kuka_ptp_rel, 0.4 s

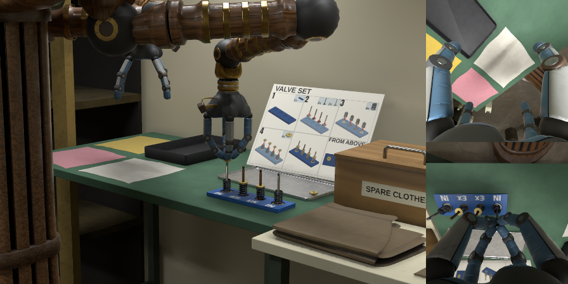R joints 58 95 -105 132 84 -76 29, 505 -231 962, 0 0 -100, 71 70 -1, 8, tips 0 -14 176, 16 -1 176, 0 13 175, -14 -1 176. L joints -61 91 83 120 -94 -96 31, 587 199 1094, 0 0 -100, 0 -100 0, 195, tips 0 110 179, 110 0 179, 0 -110 179, -110 0 179. Torso joints 347. Base. Camera -951 -1441 1377, 74 64 -20, 66 -75 0

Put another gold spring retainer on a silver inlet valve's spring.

R: PTP_REL {A1 -0.03, A2 -0.20, A3 -0.26, A4 -0.09, A5 -0.31, A6 0.07, A7 0.00}
R: GRIP(6.3)
